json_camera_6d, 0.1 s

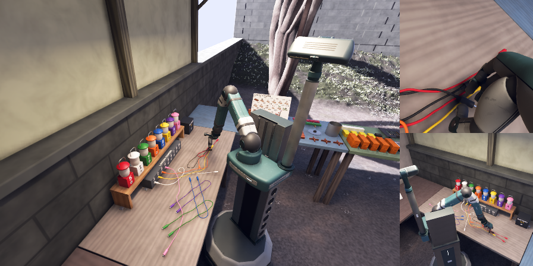R 78 121 1640, -20 93 32, -3 -33 94, 10, tips 17 29 106, 17 65 108, 6 43 74. Base. Camera 1752, 2 -86 -51
{"arm": {"position": [0.078, 0.121, 1.640], "rotation": [-0.980, -0.174, -0.093, -0.031, -0.329, 0.944], "gripper": 0.010, "thumb": [0.017, 0.029, 0.106], "index": [0.017, 0.065, 0.108], "middle": [0.006, 0.043, 0.074]}, "base": [0.000, 0.000, 0.000]}

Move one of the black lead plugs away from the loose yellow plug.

{"arm": {"position": [0.110, 0.111, 1.658], "rotation": [-0.988, -0.103, -0.117, -0.073, -0.360, 0.930], "gripper": 0.011, "thumb": [0.017, 0.029, 0.106], "index": [0.017, 0.065, 0.108], "middle": [0.006, 0.044, 0.074]}, "base": [0.000, 0.000, 0.001]}
